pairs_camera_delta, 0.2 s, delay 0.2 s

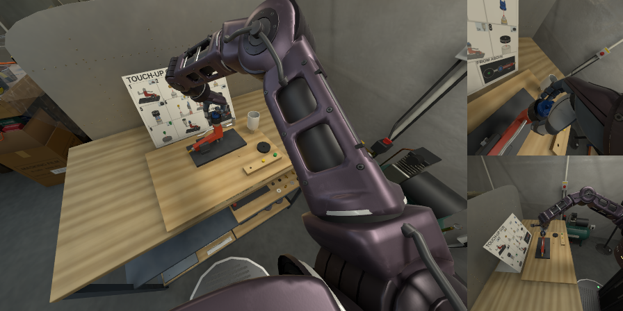R -65 -145 573, 0 64 77, 78 -48 40, 45, tips 12 10 104, 21 68 105, 5 68 105, -8 33 54, -18 33 48. Base. Camera 1380, 0 -64 -77

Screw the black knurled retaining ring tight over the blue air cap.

position x=+1 y=+0 z=+0 rotation rx=-0.2 ry=-23.5 rz=-28.5 grip=-10 thumb thumb_x=+1 thumb_y=+5 thumb_z=+0 index index_x=-1 index_y=-5 index_z=+0 middle middle_x=+0 middle_y=-5 middle_z=+0 ring ring_x=-1 ring_y=+0 ring_z=+1 little little_x=+0 little_y=+0 little_z=+1 | base forward=+0 left=+0 turn_left=+0.0
